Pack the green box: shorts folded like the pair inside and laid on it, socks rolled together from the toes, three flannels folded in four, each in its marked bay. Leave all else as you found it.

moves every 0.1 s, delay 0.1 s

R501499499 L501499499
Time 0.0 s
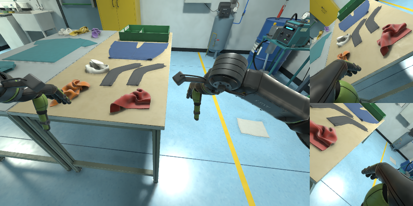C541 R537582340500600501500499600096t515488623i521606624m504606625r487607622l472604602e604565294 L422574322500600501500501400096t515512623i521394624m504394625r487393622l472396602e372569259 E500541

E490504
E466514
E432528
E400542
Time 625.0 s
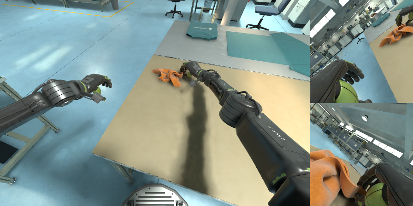C550 R546627419471578556464437569013t516536623i521563625m504566625r487562622l472564609e565579307 L446603354509594533475534409049t515485625i521421625m504420626r487420621l473418609e377573266 E500550

Rt500497501
hold
R500499499497501499500t500498501e488496502
R500499500494502497500i500501501e482492504
R498498500494503497500t500494501i500504501m500502501r500508500l501508500
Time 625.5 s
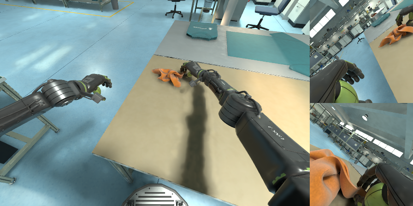C550 R546627420472579555464438570017t515533624i521564625m504565625r487560622l472562609e563579308 L446603354509594533475534409049t515485625i521421625m504420626r487420621l473418609e376573266 E500550

R500498500494503497500e499495501
R500497500495502498500e524498497
R501499496495503498500m500501500l500502500
R500501494493503497500
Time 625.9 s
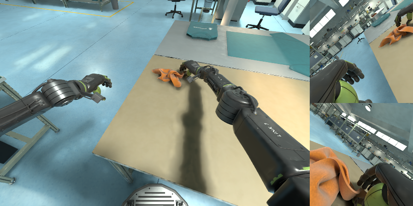C550 R546627420477584549464446577025t515527625i521567626m504567625r487567622l473569609e564576308 L446603354509594533475534409049t515485625i521421625m504420626r487420621l473418609e377573266 E500550

R499500496492503497500t500499500
R497499499492504497500
R497499500492504496500t499497500
R498499499492504496500t500497500e469499504
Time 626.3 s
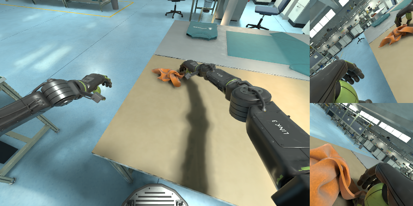C550 R546627419482589541466455583024t515528624i521568626m504567625r487568622l473570609e568572309 L446603354509594533475534409049t515485625i521421625m504420626r487420621l473418609e376573266 E500550

R498498497494503497500t500497500
R500498497497502499500
hold
Rt500500501
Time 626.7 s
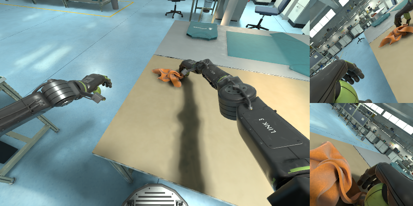C550 R545628419489594532469466589027t515526624i521568626m504567625r487568622l473570609e561571310 L446603354509594533475534409049t515485625i521421625m504420626r487420621l473418609e377573266 E500550

hold
Rt500501500
Rt500503500i500498500m500499500r500499500l500499500
R500500497t500506499i500497500r500493500l500494500 L501499499
R501501496t501510498i500495499m500498499
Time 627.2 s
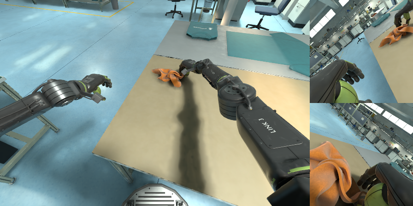C550 R545628419489594532469466589024t515527625i521567626m504567625r487567622l473569609e560571310 L446603354509594533475534409049t515485625i521421625m504420626r487420621l473418609e377573266 E500550

R502500496500500500500t500501500i500498500m500499500r500496500l500497500
R501499497t501508498i500495499m500497499r500497500l500497500e495503500
Rt501514495i500491497m500495499e491506499
Rt502518493i500490496m500494498r500498500l500497500
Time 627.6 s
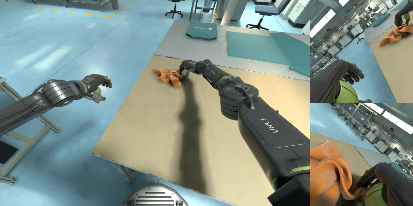C550 R545629419488594532469466589012t516535623i521561625m504564625r487561622l472563609e561571310 L446604354509594533475534409049t515485625i521421625m504420626r487420621l473418609e376573266 E500550

Rt502521491i500488496m500493498r500498500l500498500
R501498498l500498500e494501500
Rt502516493e493501500
Rt503522489i499486495m501493498r500498500l500498500
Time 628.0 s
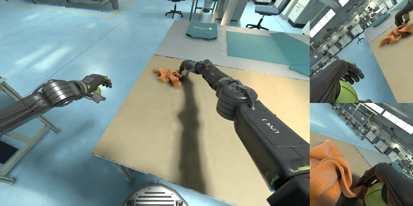C550 R545629419489594532469466589001t517543621i521557624m504560624r487558622l472560609e560572310 L446603354509594533475534409049t515485625i521421625m504420626r487420621l473418609e377573266 E500550

Rt502522489r500498500l500498500e505499500
R501499497t502520490r500497500l500498500
Rt503525487i499483494m500491497l500498500
R501499497i499483493l500498500
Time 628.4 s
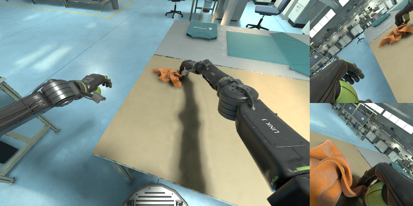C550 R545629419489594532469466589000t517544621i521557624m504560624r487556622l472558609e561572310 L446603354509594533475534409049t515485625i521421625m504420626r487420621l473418609e377573266 E500550

R501499497m500490496r500499500
Rt503527485i498482492m501489496r500498500l500498500
R501499497
Ri499481492
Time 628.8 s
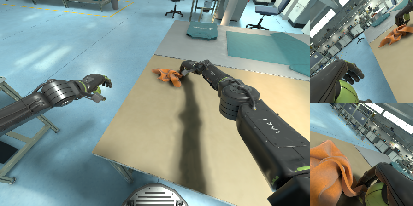C550 R545629419488594532469466589000t516544621i520557625m504560625r487554622l472556609e562572310 L446603354509594533475534409049t515485625i521421625m504420626r487420621l473418609e377573266 E500550

Rt504528485
Rm500489495r500499500l500499500
hold
Rt500527485m500491496r500499500
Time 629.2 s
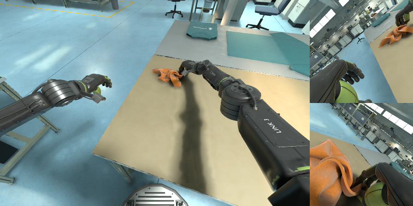C550 R545629419489594532469466589000t520545621i528556625m504557625r487553622l472555609e562572310 L446603354509594533475534409049t515485625i521421625m504420626r487420621l473418609e377573266 E500550

Rr500499500l500499500
hold
Rt500527484m501493497r500499500
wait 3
R501498497i491482492l501499500 L501498499
R501494497e503493500 L501494499e500495501
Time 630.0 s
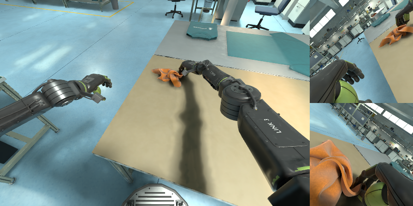C550 R545629419488594532469466589000t520546621i528556625m505553624r487551622l472554609e562572310 L446603354509594533475534409049t515485625i521421625m504420626r487420621l473418609e377573266 E500550

R501486497i495480491e499487500 L501486499e500488501
R500477498t504526485i501478491e498480500 L500478499e500480500
R500473497e505474500 L501474499e500477501
R500469497e510470501 L501470499e500475502
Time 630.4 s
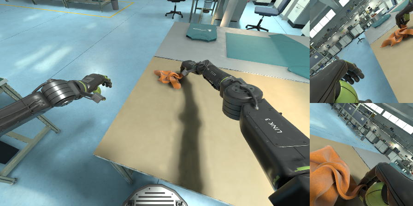C550 R545629419488594532469466589000t515547621i517558625m503553623r487551622l473553609e564570310 L446603354509594533475534409049t515485625i521421625m504420626r487420621l473418609e377572266 E500550

R501471497r500499500e506473500 L501472499e500476502
R501475497e500478500 L501476499e500478501
R501477497t505527485e499478500 L501477499e501478501
R500477497i502477490e497479500 L501477499e501479501
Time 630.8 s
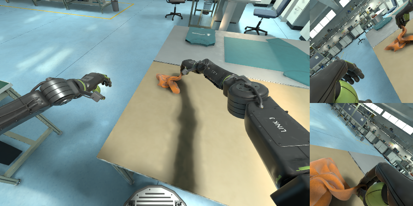C550 R545628419489594532469466589000t515547621i518558626m503553623r487551622l473553609e566570310 L446602354509594533475534409049t515485625i521421625m504420626r487420621l473418609e376573266 E500550

R501479498e494482500 L500480498e501480500
R500485497e487489499 L501485498e501483500
R500492497e490496499 Le502491500
Re495499499
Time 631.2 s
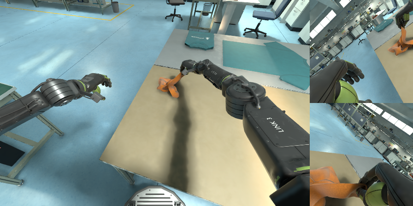C550 R546628419489594532469466589000t516548621i519558626m504554624r487550622l473553609e564570310 L446602354509594533475534409049t515485625i521421625m504420626r487420621l473418609e376572266 E500550

L501499499
hold
hold
R503493494502499501500
